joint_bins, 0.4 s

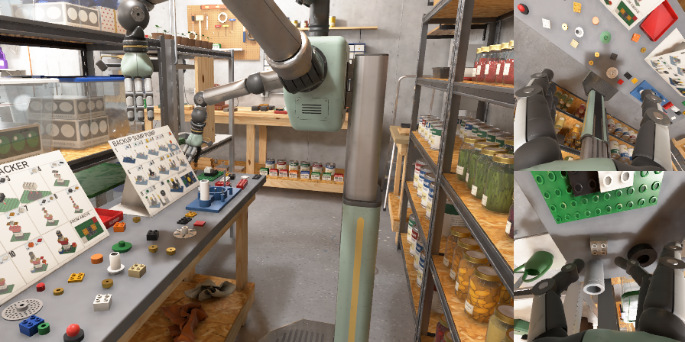R joints 79 37 -99 43 -62 1 16, 700 -430 66, 20 -3 -98, 13 99 -1, 45, tips 0 -32 145, 23 96 135, 0 31 147, -23 99 132. L joints 154 53 -142 108 -84 33 -108, 465 387 398, 0 -1 -100, 54 -84 0, 126, tips 0 76 145, 23 -74 147, 0 -74 147, -23 -74 147. Torso joints 816. Base. Camera -94 1280 502, 25 -93 -25, -96 -26 1

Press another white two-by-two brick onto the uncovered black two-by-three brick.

123 124 129 120 132 129 131 91 128 128 128 128 128 128 128 128 128 128 129 127 128 128 128 128 128 128 128 255 128 128 128 128 128 128 128 128 128 128 128 128 128 128 128 128
